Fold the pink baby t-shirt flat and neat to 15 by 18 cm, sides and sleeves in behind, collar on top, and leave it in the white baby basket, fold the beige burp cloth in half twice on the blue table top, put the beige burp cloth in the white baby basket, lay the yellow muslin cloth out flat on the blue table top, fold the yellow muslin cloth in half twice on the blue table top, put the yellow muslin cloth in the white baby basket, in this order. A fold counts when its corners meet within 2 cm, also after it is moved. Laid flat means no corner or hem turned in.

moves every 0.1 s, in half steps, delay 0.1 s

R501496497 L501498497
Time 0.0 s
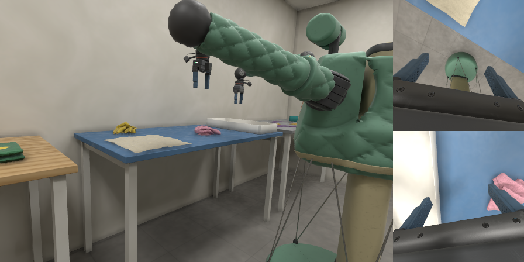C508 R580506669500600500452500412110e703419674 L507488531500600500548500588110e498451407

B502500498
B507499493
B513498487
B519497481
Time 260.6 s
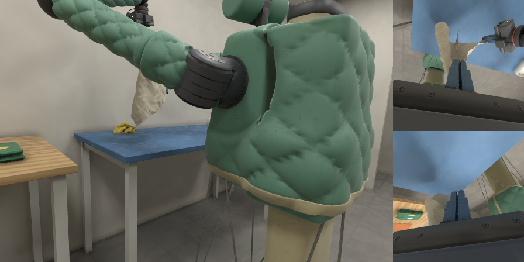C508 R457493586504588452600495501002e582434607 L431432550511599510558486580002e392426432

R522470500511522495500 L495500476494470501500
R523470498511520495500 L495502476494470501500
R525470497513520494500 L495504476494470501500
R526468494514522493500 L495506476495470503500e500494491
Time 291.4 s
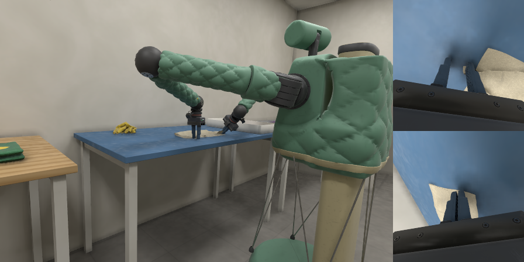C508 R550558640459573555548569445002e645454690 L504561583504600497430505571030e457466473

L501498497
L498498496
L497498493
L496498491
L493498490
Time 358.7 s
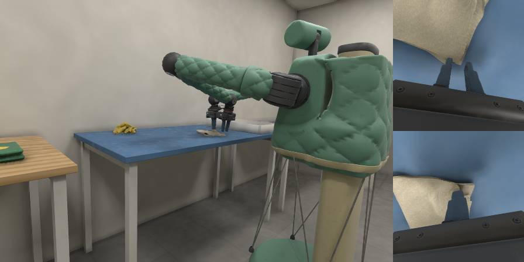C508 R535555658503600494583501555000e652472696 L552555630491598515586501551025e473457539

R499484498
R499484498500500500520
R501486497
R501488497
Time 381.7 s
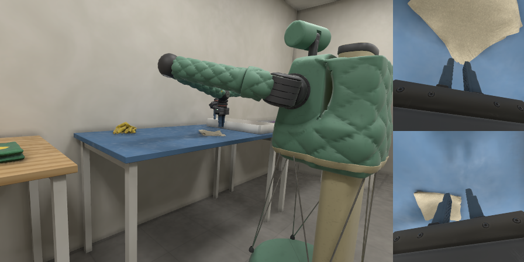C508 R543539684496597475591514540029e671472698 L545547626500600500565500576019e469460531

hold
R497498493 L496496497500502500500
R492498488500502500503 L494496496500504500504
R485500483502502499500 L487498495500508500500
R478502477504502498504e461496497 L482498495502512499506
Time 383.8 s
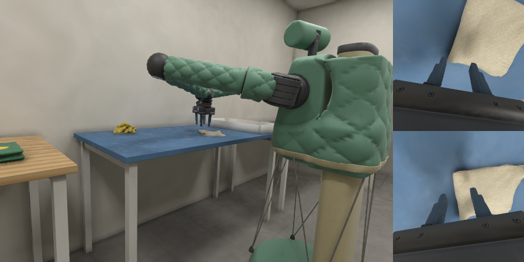C508 R509546651503599488597500525045e629467688 L517546623497599510597500526044e461464509

R497498495 L497498499500502500500
hold
hold
hold
hold
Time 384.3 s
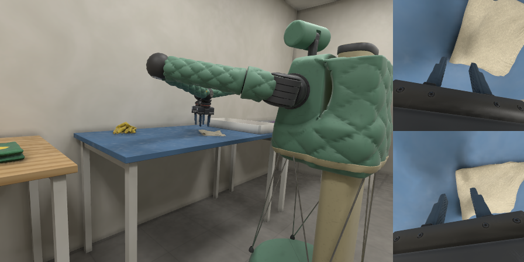C508 R509546651503599488597500525045e628467687 L516546623498599510597500525044e460464508

hold
R504496500 L504496500
R505496502 L505496502
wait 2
R502498499 L502498499
hold
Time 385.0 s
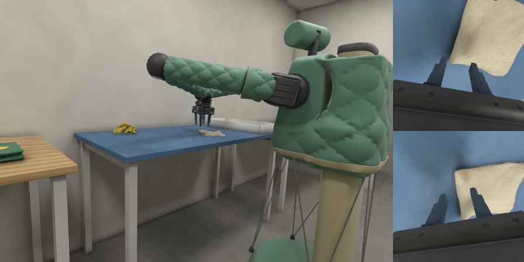C508 R509546651503599488597500525045e628467688 L517546623498599510597500525044e461464508

R504504498 L501504497502502499500
R505510497500504500497 L501512497502504499500e499510503
R507520497501506497500 L500520496501506497500
R508528498502506495497 L501526497502508495497
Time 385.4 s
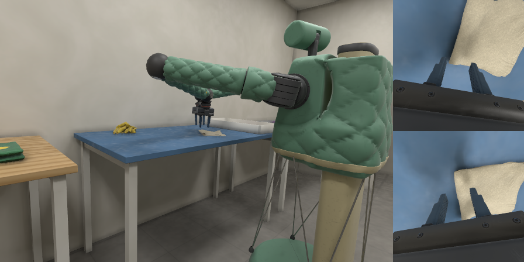C508 R510549651504599488597499522042e628469688 L516549622499599511598499522044e460466508

R508532498502508495500 L500532496502508495500
R507532497502508495500e482518495 L500532496503508496500
R507528497500506496500 L500526496503506496500
R506520499501504497500 L503522496503504496500
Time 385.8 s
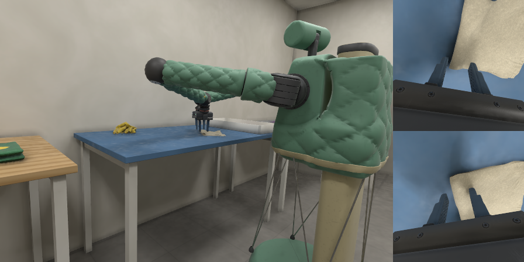C508 R511557650507599489598495517041e626471687 L516557622503599512598495516041e459471506

R506514499 L502516499502502499500
R504508500 L502510499
R503506501 L504506498
R502504499 L504506498
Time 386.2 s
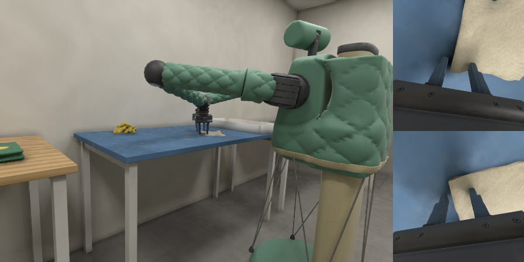C508 R511560650508599489598494516041e626472687 L516560621504599513599494515041e459473505

R502502499 L502504499
R503500501500500500495 L502500499500500500495
R504498500 L504498500
R506498499500500500492 L507498501500500500494
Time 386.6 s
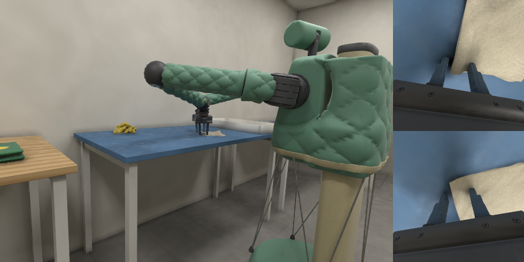C508 R511561650508599489598494516036e626473687 L516561621504599513599494515036e459474505

R507498501
R507496501499500498496 L504496500499500498497
R506496499 L507496501
R506496499500500500496 L507498501502500499496
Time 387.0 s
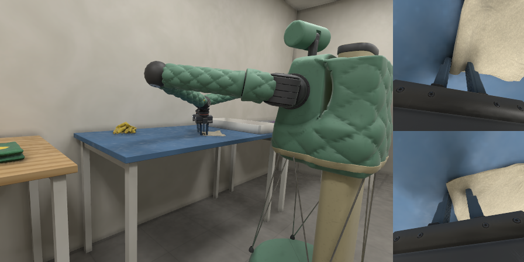C508 R512561650509599489598493516029e626473688 L517561622505599513599493515030e459474506

L507498501
R507496501502500499497 L506496499500500500496
L506496499499500498500
R506498499499500498496 L507496501499500498496
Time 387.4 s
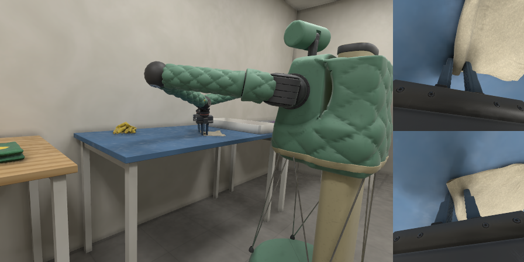C508 R513560651509599490598492516022e627473688 L518561622506599513598492515022e459474506

R506498499
R507496501500500500496 L507496501502500499497
R507496501502500499500
R506496499501500497496 L506496499500500500495
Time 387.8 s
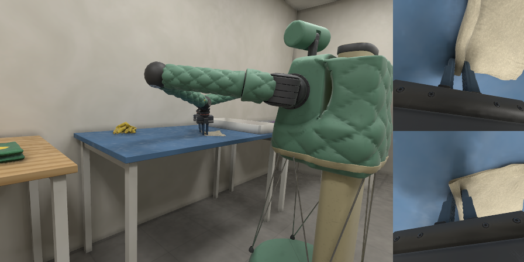C508 R514560651510599490598491516015e627473688 L519561622507599514598491515016e459475506

R506496499500500500500 L507496501
R507498501499500503495 L507498501500500500494
R507498501499500503500e500504500 L507496501500500504500
R506498499498500505495 L506496499499500507493
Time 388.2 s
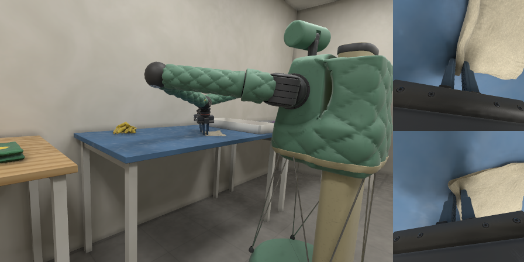C508 R515560651510599489598492516011e628472688 L519561622506599513599492515014e459474507

R506498499499500512495 L506496499498500510500
R507498501498502514500 L506496499497500512500
L506496499498500510500
R504496500 L504496500
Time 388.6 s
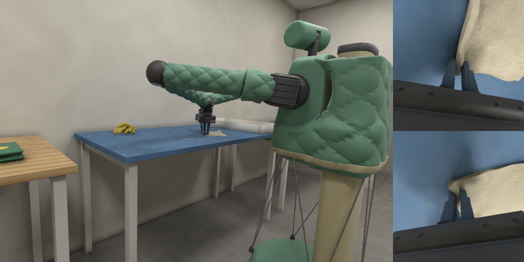C508 R516560651502599488599500516009e633473690 L520560622498599512599500515013e460472510

L502494499
R500494500 L501492497e501500506
R502488499 L501488497e501498506
R502486499501500502500 L502486499e500500504
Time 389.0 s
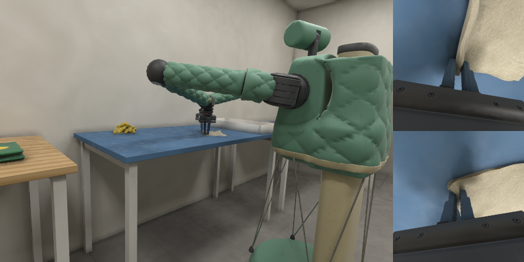C508 R516559651502599488599500515009e633472690 L520559622498599512599500515013e460470511

R502490499 L504490498e503500507
Le501506506
hold
hold
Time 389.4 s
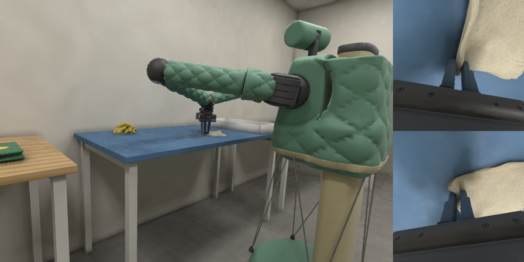C508 R516558651502599488599500515009e633471690 L520558622498599512599500515013e460469510

hold
hold
R503492501 L503492501
R504486500 L504486500
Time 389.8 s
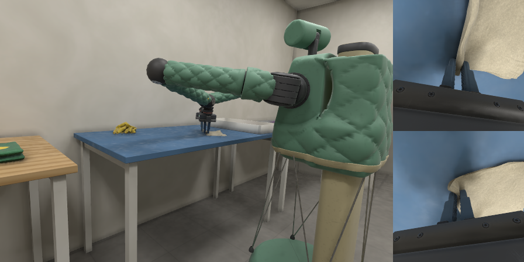C508 R516558651502599488599500515009e633471690 L520558622498599512599500515013e460470511

R506478499 L506478499
R509472500 L508472498
R511466499 L509468500
R511464499 L511466499
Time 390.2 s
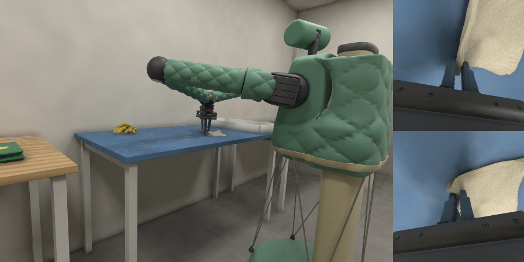C508 R517552651501599488599500515008e636469691 L522552622498599512599500515013e460467510

R510466502 L512464501
R512466501 L512464501
R513466500 L513466500
R518466500e506490499 L516468501e506486513
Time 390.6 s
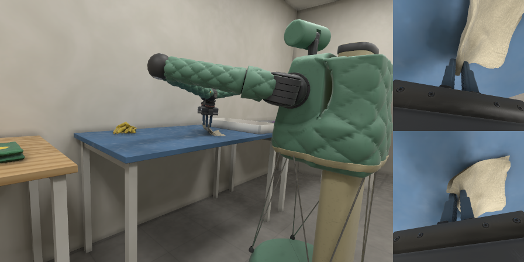C508 R519545651501599488599500515008e639466691 L524545623498599512599500515013e461464511

R521466503e509490500 L521468501
R524466504e514492502 L525466501
R526466503e514492502 L525466501
R526466503 L525466501
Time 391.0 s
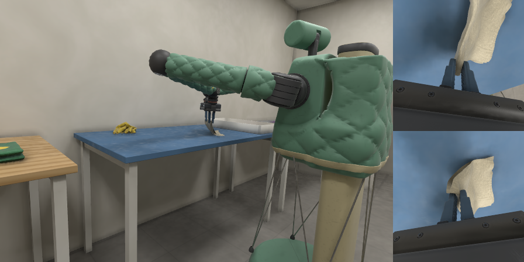C508 R524539652501599488599500515008e644462692 L529539623498599512599500515013e463459513

R523464502 L526466503
R523466502 L526466503
R521466503500498500500 L523466502500498500500
R519464502 L521464501500496500500
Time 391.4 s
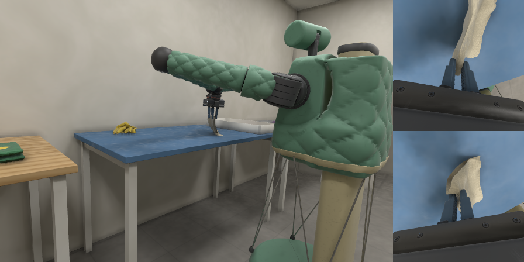C508 R530530653501599488599501516008e650459693 L534531624498599512599500516013e464455516

R516462501500496500500e504490498 L521462501500496500500
R516462501499494498500e504488498 L522462500500494500500
R515462499500492500500 L525462501500492500500
R515464499500490500500 L525466501500492500500
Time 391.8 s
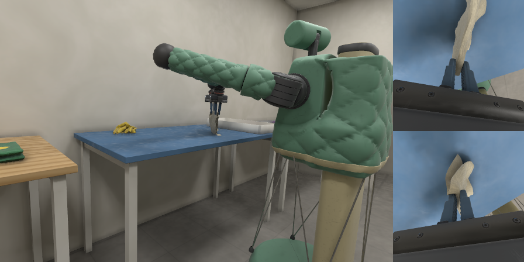C508 R532524654502599488598501520008e653455693 L539524625497599512598500521013e466451518

R519468498502488499500 L528468502500490500500e512482521
R521468497502486499500 L532466502500486500500e517476525
R522466494500482500500 L539466503500482500500
R523466493500480500500 L544466504500478500500
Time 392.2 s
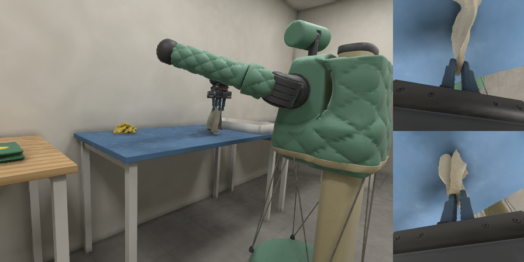C508 R537517653503599489595500531008e657453693 L546517626496599512595500531013e470444522

R523464493500476500500 L548464504500474500500
R524464491500472500500e506494499 L548464504500474500500
R525466488500472500500e504492498 L548466504500472500500
R525468488502472499500 L547468502500472500500
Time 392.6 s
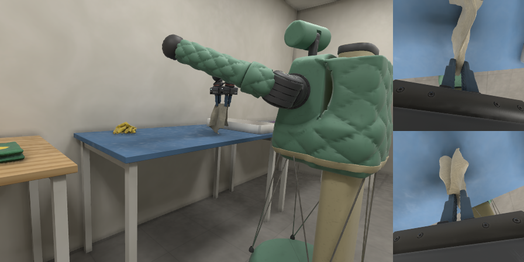C508 R543509652506599490586500551008e661451693 L557509628493599510586500552013e476437530

R522472490500474500500 L545472501499474498500
R519472489500474500500 L541474503500476500500
R516476492499478498500 L536478501500480500500e524478526
R514480493499482498500 L530480499502482499500
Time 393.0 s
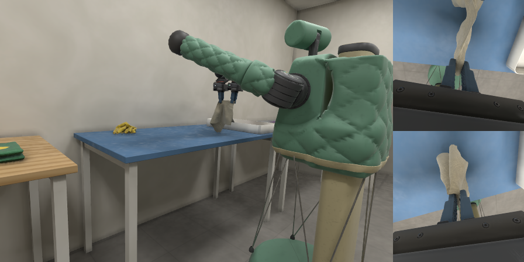C508 R546505650507599491576500565008e663450693 L565505629492599509577501564013e482430536

R510486493500488500500 L521484499502486499500
R506490493500492500500 L514490498500492500500
L508494498500496500500
hold
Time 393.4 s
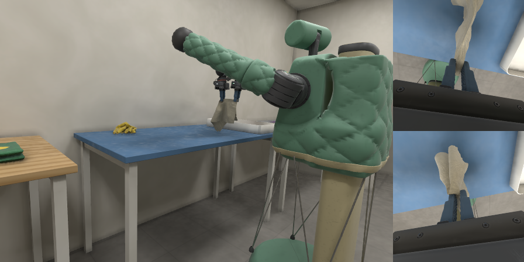C508 R548503650508599491571501570008e664450693 L569503629491599509571500570013e484427538

hold
hold
hold
hold
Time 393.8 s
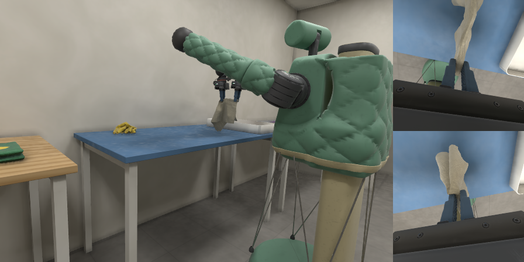C508 R548503650508599491572500570008e664450693 L569503629491599509571500570013e484427538

R498496496 L499496494
R497496495
L497498495
hold
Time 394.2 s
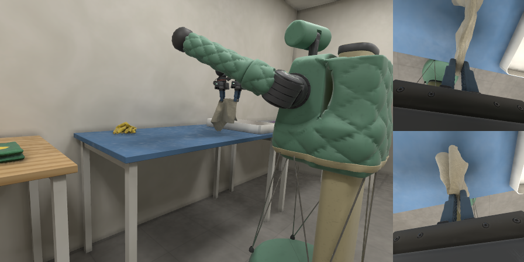C508 R548503649508599491572500570008e663450693 L568503629491599509572500570013e484427537

hold
hold
hold
L501496497 B500498500
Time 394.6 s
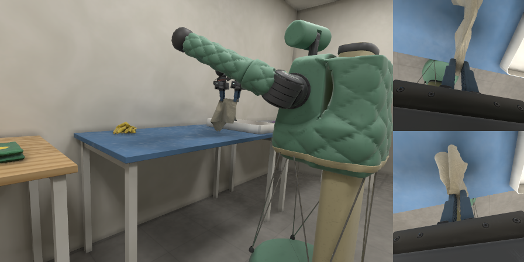C508 R548503649508599491572501570008e663450693 L568503629491599509572500570013e484427537

B500492500
B500484500
B501477500
B501470500
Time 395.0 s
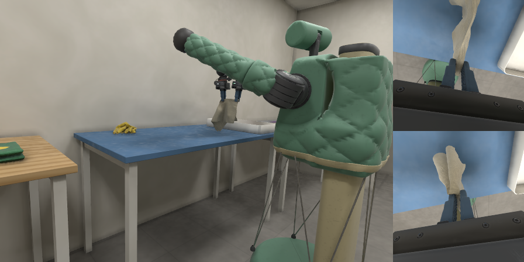C508 R552503653509599491572500570008e668450697 L572503633492599509572500570013e489427542

B501463500
B501457500
B501453500
B501449500
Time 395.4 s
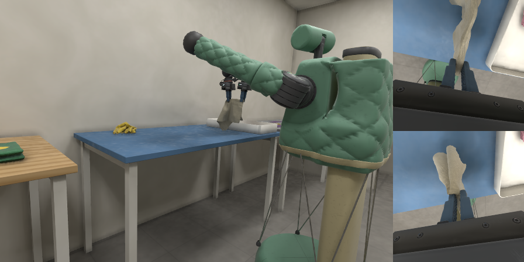C508 R565503667508599491572500570008e681450710 L585503646491599509571500570013e502427555

B502445500
B502443501
B501442500
B501443500
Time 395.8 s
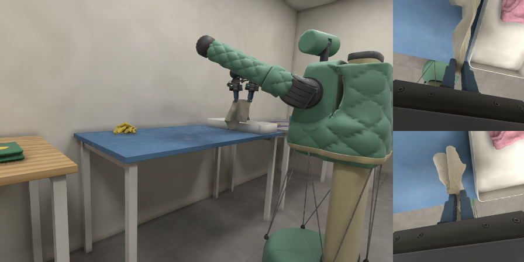C508 R582503684508599491571501570008e698450728 L603503664491599509571500570013e519427572

B501443500
B501447500
B501449500
B502454500
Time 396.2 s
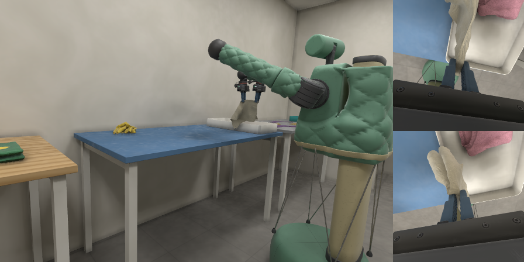C508 R599503701508599491571500570008e714449745 L620503680491599509571500570013e536427588

B501460500
B501465500
B501472500
B501480500
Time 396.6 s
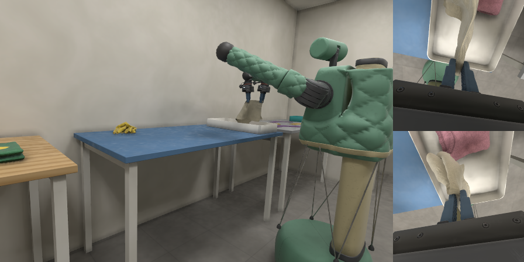C508 R610503712508599491571501570008e725449755 L630503692491599509571500570013e546427599

B500487500
hold
hold
hold
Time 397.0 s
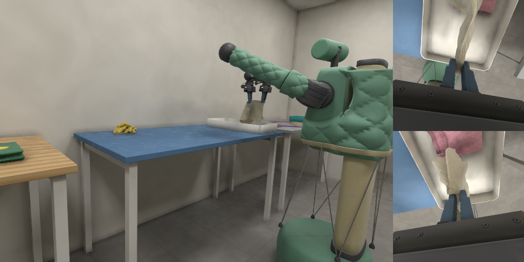C508 R612503714508599491571500570008e727449758 L632503693491599509571500570013e548427602

hold
R503498501
hold
hold
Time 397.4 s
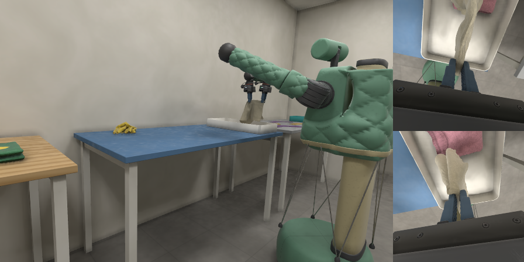C508 R612503715508599491571501570008e728450758 L633503694491599509571500570013e549427602

hold
hold
hold
hold
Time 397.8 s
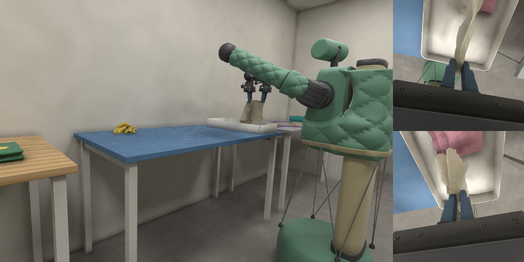C508 R612503714508599491571500570008e727450758 L632503694491599509571500570013e549427602

hold
hold
hold
hold
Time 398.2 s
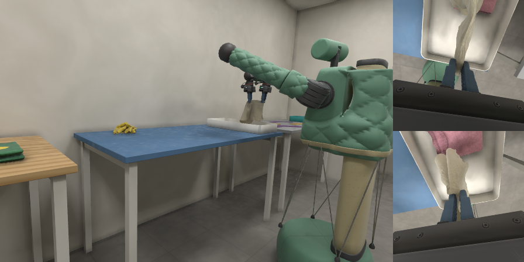C508 R612503714508599491571501570008e728450758 L633503694491599509571500570013e549427602

hold
hold
hold
hold
